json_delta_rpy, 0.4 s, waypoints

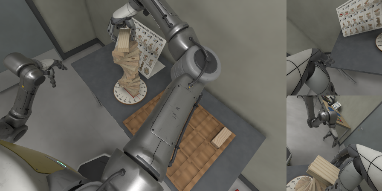R 666 12 1155, 0 0 -100, -36 93 0, 62, tips 12 11 134, 26 89 135, 7 89 135, -11 43 66. L 476 337 949, -1 0 -100, -97 -26 1, 104, tips 9 10 133, 25 -112 135, 6 -113 135, -11 -113 131. Base. Camera 175 -276 1587, 48 19 -86, 37 -93 1

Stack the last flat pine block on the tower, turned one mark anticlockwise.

{"right": {"position": {"x": 4.9, "y": -21.3, "z": 35.1}, "rotation": {"roll": -0.1, "pitch": 0.1, "yaw": -1.5}, "thumb": {"thumb_x": 0.0, "thumb_y": 0.8, "thumb_z": 0.0}, "index": {"index_x": 0.0, "index_y": 0.6, "index_z": 0.0}, "middle": {"middle_x": 0.0, "middle_y": -0.2, "middle_z": 0.0}, "ring": {"ring_x": 0.0, "ring_y": 0.6, "ring_z": 4.6}}, "left": {"position": {"x": 0.0, "y": 0.4, "z": -0.1}}, "base": {"forward": -0.1, "left": 0.0, "turn_left": 0.0}}
